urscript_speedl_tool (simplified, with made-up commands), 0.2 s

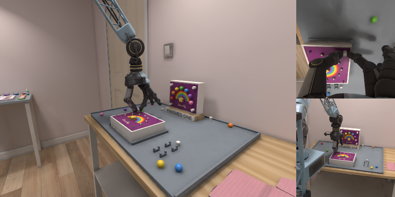R -50 192 671, 3 100 2, 81 -4 58, 11, tips 0 -20 175, 30 110 167, 0 14 177, -30 115 165. Camera 280, 0 22 98, 100 1 0

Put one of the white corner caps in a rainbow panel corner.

speedl(in_tool([0.000, 0.000, 0.000, 0.00, 0.00, 0.00]), a=5)
rq_move(242)
set_thumb([0.000, 0.000, 0.000])
set_index([0.000, 0.000, 0.000])
set_middle([0.000, 0.000, 0.000])
set_ring([0.000, -0.005, 0.001])
